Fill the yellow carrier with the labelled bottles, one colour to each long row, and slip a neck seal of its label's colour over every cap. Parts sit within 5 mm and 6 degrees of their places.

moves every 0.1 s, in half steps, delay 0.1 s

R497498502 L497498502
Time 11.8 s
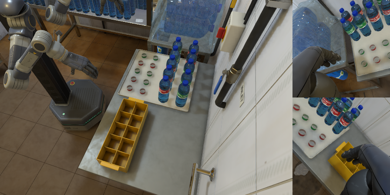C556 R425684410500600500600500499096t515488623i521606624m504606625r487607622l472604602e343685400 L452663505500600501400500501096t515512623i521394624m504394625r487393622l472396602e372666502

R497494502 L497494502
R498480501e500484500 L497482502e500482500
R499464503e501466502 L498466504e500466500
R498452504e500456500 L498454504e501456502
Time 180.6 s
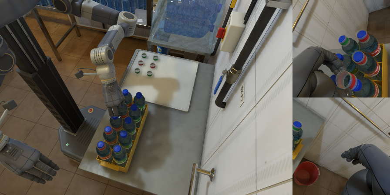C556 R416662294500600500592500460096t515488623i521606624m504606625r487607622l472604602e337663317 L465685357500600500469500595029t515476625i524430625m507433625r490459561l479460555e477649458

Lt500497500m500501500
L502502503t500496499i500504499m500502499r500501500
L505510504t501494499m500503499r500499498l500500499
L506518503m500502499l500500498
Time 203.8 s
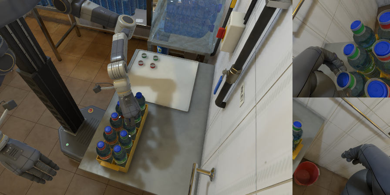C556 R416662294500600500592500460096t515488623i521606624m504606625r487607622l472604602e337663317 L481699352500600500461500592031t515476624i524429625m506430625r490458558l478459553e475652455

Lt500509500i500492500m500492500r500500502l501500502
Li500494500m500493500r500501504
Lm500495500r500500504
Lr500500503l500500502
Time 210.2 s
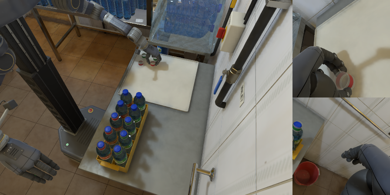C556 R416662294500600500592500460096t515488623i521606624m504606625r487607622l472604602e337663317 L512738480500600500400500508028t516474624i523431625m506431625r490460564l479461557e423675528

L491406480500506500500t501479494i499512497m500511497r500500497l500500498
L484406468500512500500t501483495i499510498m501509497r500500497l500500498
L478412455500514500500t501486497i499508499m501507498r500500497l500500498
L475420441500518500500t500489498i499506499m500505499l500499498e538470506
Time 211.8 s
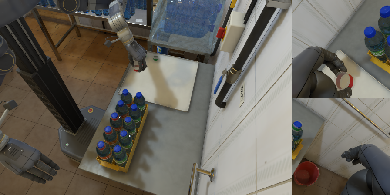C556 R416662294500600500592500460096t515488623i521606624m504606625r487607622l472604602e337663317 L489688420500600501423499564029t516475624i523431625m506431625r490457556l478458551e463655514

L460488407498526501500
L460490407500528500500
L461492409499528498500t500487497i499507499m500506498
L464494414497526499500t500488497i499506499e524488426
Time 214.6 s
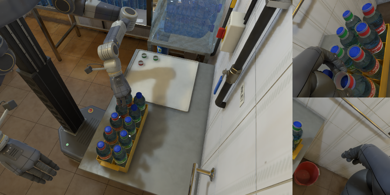C556 R416662294500600500592500460096t515488623i521606624m504606625r487607622l472604602e337663317 L471695374500600500459500591030t515476624i524431625m506431625r490457556l478458551e477654475

L499514503t500497500i500501500m500501500
L499508503t500501500i500499500m500499500
Lt500502500i500498500m500498500
Lt500503500i500497500m500497500
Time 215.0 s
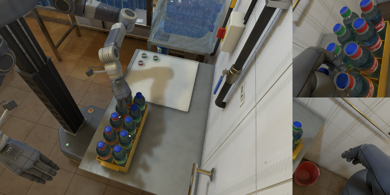C556 R416662294500600500592500460096t515488623i521606624m504606625r487607622l472604602e337663317 L471699374500600500459500591032t515477624i524431625m506430625r490457556l478458551e476656475

Lt500504500i500496500m500496500
Lt500507500i500492500m500493500r500502504l500502504
Lt500506500m500494500r500501504l500501503
Lr500502507l501502505
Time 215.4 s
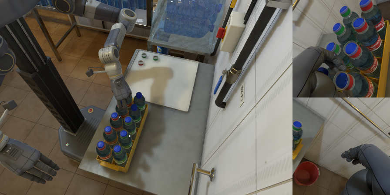C556 R416662294500600500592500460096t515488623i521606624m504606625r487607622l472604602e337663317 L471699374500600500459500591041t515482624i524425626m507425625r490458557l478459551e476656475

Ll500501503
L498490504m500499500r500501505
L498476504r500500502l500500502
L500464507500498500500r500500502
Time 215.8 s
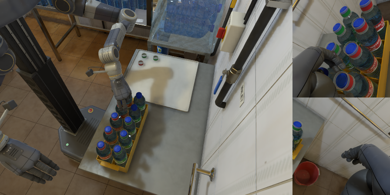C556 R416662294500600500592500460096t515488623i521606624m504606625r487607622l472604602e337663317 L471698374500600500459500591049t515485624i524421625m507421625r490460564l478461556e476656475

L501456513500496500500l501500502
L504462528500490500500e506482515
L507474544500482500500l500500502e503488529
L511486558500474500500l500500501e496502541
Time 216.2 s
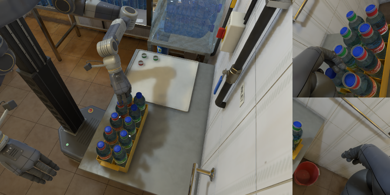C556 R416662294500600500592500460096t515488623i521606624m504606625r487607622l472604602e337663317 L471690377500600500455500589050t515485624i524421625m507421625r490460566l479461558e477652477

L513496571500468500500e491508549
L513500578500466500500e487510554
L513500578500466500500e484510553
L513502578502466499500e483512554
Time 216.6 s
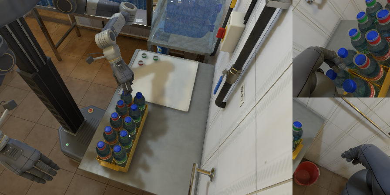C556 R416662294500600500592500460096t515488623i521606624m504606625r487607622l472604602e337663317 L474689391500600500436500577050t515486624i524421625m507421625r490460566l478461559e475654488

L513504578502466499500e481508550
L515504577500466500500
L515504577500466500500
L513506578503466501500
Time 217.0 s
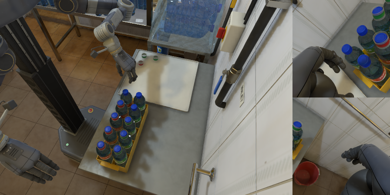C556 R416662294500600500592500460096t515488623i521606624m504606625r487607622l472604602e337663317 L477689408500600499418501558050t515486624i524421625m507421625r490460566l478461559e470656500

L513508578503466501500
L512508576500466500500e466506550
L513508578500466500500
L515510577502466499500
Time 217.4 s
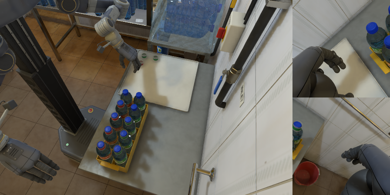C556 R416662294500600500592500460096t515488623i521606624m504606625r487607622l472604602e337663317 L480691425500600499406500534050t515486624i524421625m507421625r490460566l478461559e463659511

L514512575502466499500
L513516578501466502500e454506545
L513518578501466502500e453502543
L515518577502466499500e450506538
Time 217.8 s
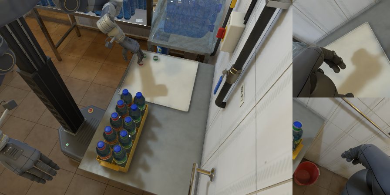C556 R416662294500600500592500460096t515488623i521606624m504606625r487607622l472604602e337663317 L484694442500600500400500508050t515486624i524421625m507421625r490460566l478461559e452661521

L514522575500466500500e448508535
L512528576500466500500e446508531
L513530578502466499500e446506527
L515536577500466500500e446508522
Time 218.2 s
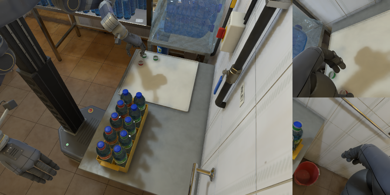C556 R416662294500600500592500460096t515488623i521606624m504606625r487607622l472604602e337663317 L487699459500600499402500482050t515486624i524421625m507421625r490460566l478461559e440663530

L514546575500466500500e448510518
L513556574500466500500e450512513
L512568572500468500500
L510580561502474499500
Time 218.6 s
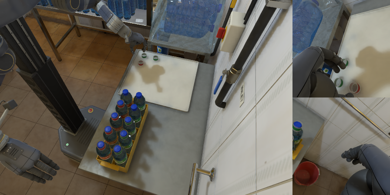C556 R416662294500600500592500460096t515488623i521606624m504606625r487607622l472604602e337663317 L490709476500600499410500457050t515486624i524421625m507421625r490460566l478461559e428665534

L507584544502482499500
L503578526500488500500e485518490
L501566513500494500500e495514491
L500550504e498512492
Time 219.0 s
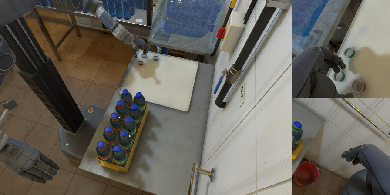C556 R416662294500600500592500460096t515488623i521606624m504606625r487607622l472604602e337663317 L492727486500600500417500444050t515486624i524421625m507421625r490460566l478461559e421669533

L498534501
L498520501
hold
hold
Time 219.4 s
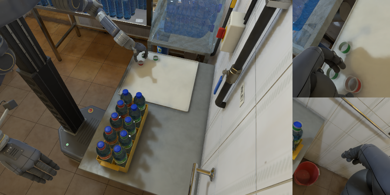C556 R416662294500600500592500460096t515488623i521606624m504606625r487607622l472604602e337663317 L492736486500600500418500443050t515486624i524421625m507421625r490460566l478461559e420671531

hold
hold
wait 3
L498508501
L497516499
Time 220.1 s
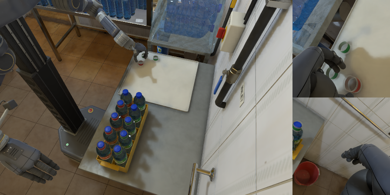C556 R416662294500600500592500460096t515488623i521606624m504606625r487607622l472604602e337663317 L492736486500600500418500443050t515486624i524421625m507421625r490460566l478461559e420672531

L497526499
L498532501t500496500i500504500m500504500
L499528503500498500500t500493500i500508500m500508500
L498518501t500488498i499506499m500505499r500500499l501500499
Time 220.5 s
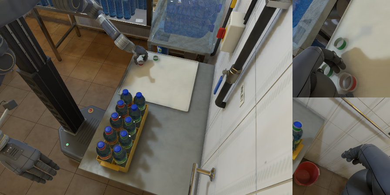C556 R416662294500600500592500460096t515488623i521606624m504606625r487607622l472604602e337663317 L492742486500600500418500443046t515484624i524423626m507423625r490460566l478461559e420673530

L498508501t500498500i500503500m500502500r500500501l501500500
Lt500497500i500504500m500505500r500500501
Lm500504501
L498498501t500497500m500504500
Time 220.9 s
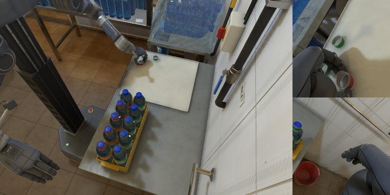C556 R416662294500600500592500460096t515488623i521606624m504606625r487607622l472604602e337663317 L492744486500600500418500443033t515477624i524430625m507429625r490460567l479461559e420674529

L498486501t501484496i499508498m499507497r500500498l500500499
L498470501t502473492i498513497m499511495r500500497l500500497
L498450501t502478493i498511497m500509496r500500497e505482513
L499432498500502500500t502481495m500509498r500500497l501500497e509478516
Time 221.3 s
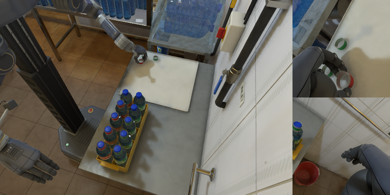C556 R416662294500600500592500460096t515488623i521606624m504606625r487607622l472604602e337663317 L492740486500600500418500443027t515474624i524431625m506432624r490460564l479461557e419674530

L497414490500506500500t502483496i499511497m500508498r500500497e512476516
L493404481500510500500r500500497l501499498e517476513
L493404467500516500500t502484496i499509498m500507498r500500497l500500498e527476510
L490410455500522500500t501486496i499508498m500506498r500500497l500500498e535478505
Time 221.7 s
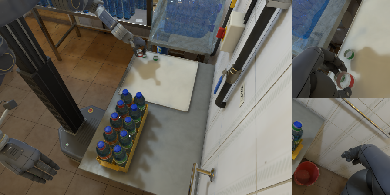C556 R416662294500600500592500460096t515488623i521606624m504606625r487607622l472604602e337663317 L491720483500600500415500447028t515475624i524431625m506432625r490460561l479460555e422668533

L490420446500528500500t501489498i499506499m500504499l500500498e544480500
L487430438500532500500t501491498i499505499m500503499r500499498l500499498e550482494
L487442434500534500500t501492498r500499498e551484489
L487452434500534500500t501493498m500503499l500499499e551486484
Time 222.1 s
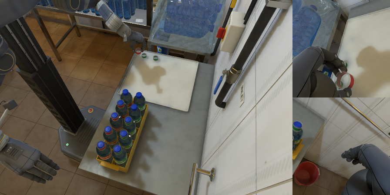C556 R416662294500600500592500460096t515488623i521606624m504606625r487607622l472604602e337663317 L489703470500600500405501467029t515475624i524431625m506431625r490460558l479460552e431664534

L487460434498534501500t501493499r500499499l500499499e551488480
L486466436500534500500t501491498i499506499
L486470436500532500500t501488497i499507498m500505498r499499499
L487474434498532501500r499499499
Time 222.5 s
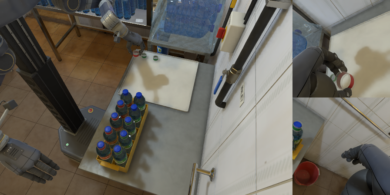C556 R416662294500600500592500460096t515488623i521606624m504606625r487607622l472604602e337663317 L487695455500600501400500493029t515475624i524431625m506432625r490459557l478459551e443661529

L487478434498534501500m500505499r499498499e547488470
L488480435500534500500t501487497i499508498e547484470
L488484435499532498500t501485497m500506499e543488466
L485486435497532499500i499509498e540490465
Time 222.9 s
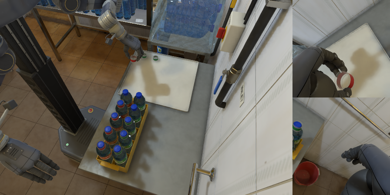C556 R416662294500600500592500460096t515488623i521606624m504606625r487607622l472604602e337663317 L484690440500600501402500518028t515475624i524431625m506432625r490457556l478458551e454658522

L485486435498534501500t501486497
L488488435500534500500t501488497i499507498m500505498
L488490435500534500500t501490498i499506499m500504499
L486492436500532500500t501492498i499505499m501503499
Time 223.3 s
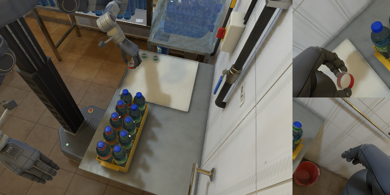C556 R416662294500600500592500460096t515488623i521606624m504606625r487607622l472604602e337663317 L482687425500600501410500543028t515475624i524431625m506432625r490457556l478458551e463656514

L486492436497532499500t501493498m501502499e528488461
L488492435497534499500t501494499e526486462
L488494435498534501500t501493499r500500501l500500501e525488455
L486496436498532501500t501489498i498507499m500504499e523490456
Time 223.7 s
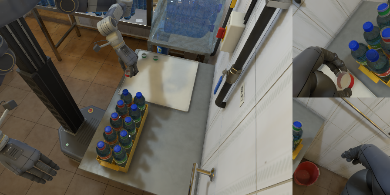C556 R416662294500600500592500460096t515488623i521606624m504606625r487607622l472604602e337663317 L479686410500600500424500565029t515476624i524431625m507431625r490457556l478458551e470653504

L487496441499530498500t501488498m500505499
L488496447499528498500r500500499l500500499
L492498458498522501500t501490498i499506499m500504499
L494498469498516501500t501493498i499505499m500503499
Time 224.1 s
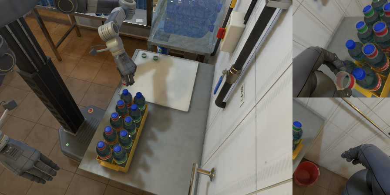C556 R416662294500600500592500460096t515488623i521606624m504606625r487607622l472604602e337663317 L477685396500600501440499580029t515475624i523431626m507432625r490457556l478458551e475651494

L493498476497514499500t501495499i500504499m500502499l501500501
L493498481499512498500t501496499i500503499m500501499r500500502l501501502
L496498489r500501503l501501503
Lt501494499i499504499
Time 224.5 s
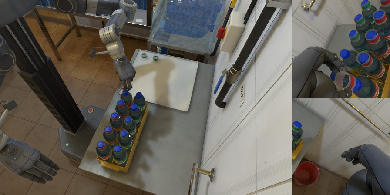C556 R416662294500600500592500460096t515488623i521606624m504606625r487607622l472604602e337663317 L476685391500600500448500586030t515476624i524431626m507431625r490457557l478459552e476651490

L499500503498500501500t501491499i499506499m500503500
Lt501488497i499507498m500504499r500499499l500499499
Lm500505499r500499498l500499498
Lt501490498i499506499m500504499r500499498
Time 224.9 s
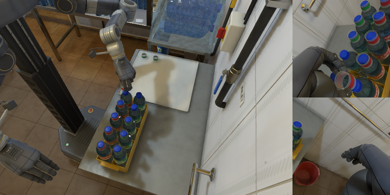C556 R416662294500600500592500460096t515488623i521606624m504606625r487607622l472604602e337663317 L476685391500600500448500586029t515475624i524431625m507431625r490458558l478459553e476651489

Lt501492498m500503499r500500498
L498498504t501491498l500500499
L499500505t501492498
Lt501492499
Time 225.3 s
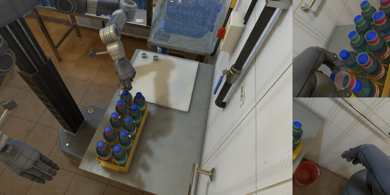C556 R416662294500600500592500460096t515488623i521606624m504606625r487607622l472604602e337663317 L476685391500600500448500586029t515475624i524431626m507431625r490457556l478459551e476651490

Lt501493499i499505499
Lm500502500
Ll501500501
L499504503t501494499i499504499m500501500r500500501
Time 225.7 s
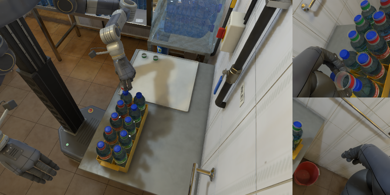C556 R416662294500600500592500460096t515488623i521606624m504606625r487607622l472604602e337663317 L476685391500600500448500586029t515476624i524431626m507431625r490458556l478459551e476651490

L498514501t501495499r500500502l501500502
L498524501t501496499i499503499r500501502l501501502e497506502
L499530503r500501502
L500532504t500495499r500501502l500501502
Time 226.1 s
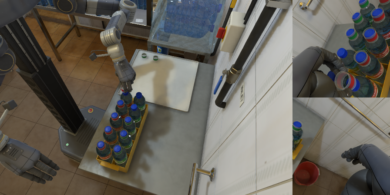C556 R416662294500600500592500460096t515488623i521606624m504606625r487607622l472604602e337663317 L476689391500600500448500586030t515476624i524431625m506431626r490458558l479459553e475652490

L499532503t500491499i499505499m500502499r500500501l500500501
L499530503t501489498i499507499m500504499r500499499l500499499
L499526503t501489498r500499497
L497520502t501495499i500503499m500502499r500500499l500500499
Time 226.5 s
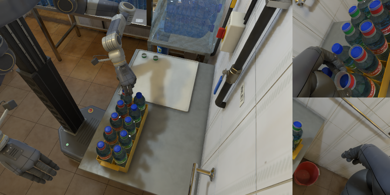C556 R416662294500600500592500460096t515488623i521606624m504606625r487607622l472604602e337663317 L476696391500600500448500586029t515475624i523431626m506431625r490458559l478459553e473656491

L497510502t500501500i500500499m500499500r500501501l500501501
L499502503t500502500i500498500m500498500
Lt500503500i500497500m500497500
Lt500504500i500496500m500496500
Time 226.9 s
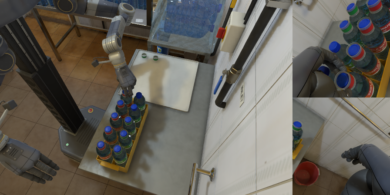C556 R416662294500600500592500460096t515488623i521606624m504606625r487607622l472604602e337663317 L476699391500600500448500586032t515477624i524430625m506430625r490459559l478460554e473658491

L499500503t500508500i500492500m500492500r500500502l500500502
Li500493500m500492500r500500503l501501503
Lr500500503l501501504
Lm500498500
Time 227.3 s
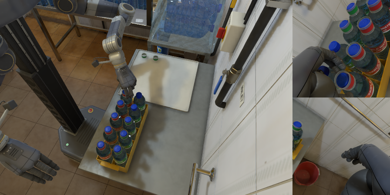C556 R416662294500600500592500460096t515488623i521606624m504606625r487607622l472604602e337663317 L476699391500600500448500586048t515485624i524422625m506422625r490459562l478461556e472658492

L499490503r500500502
L499478503r500500502l500500502
L499466505
L500458512500498500500r500500502e511474503
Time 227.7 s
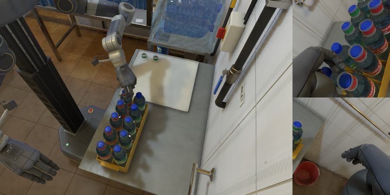C556 R416662294500600500592500460096t515488623i521606624m504606625r487607622l472604602e337663317 L476696391500600500448500586050t515486624i524421625m506421625r490459564l479461559e473657491

L510462529500492500500r500501501e506476518
L520476555500484500500r500501501e490492543
L528488576500478500500e478500561
L534494594500474500500e465502576
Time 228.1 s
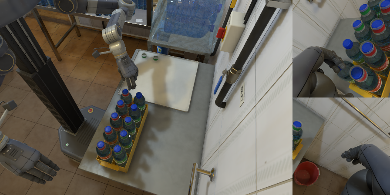C556 R416662294500600500592500460096t515488623i521606624m504606625r487607622l472604602e337663317 L479689399500600500441500581050t515486624i524421625m506421625r490460566l479461560e473653496

L538500601500472500500e456506579
L538504601500470500500e449508576
L538506601501470502500e444506572
L538506601503470501500e441506566
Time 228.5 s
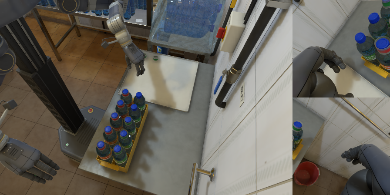C556 R416662294500600500592500460096t515488623i521606624m504606625r487607622l472604602e337663317 L488689421500600499425501566050t515486624i524421625m506421625r490460566l479461560e463655514

L538508601502470499500e438504561
L538512601500472500500e435502556
L538514601500472500500
L539516600500470500500
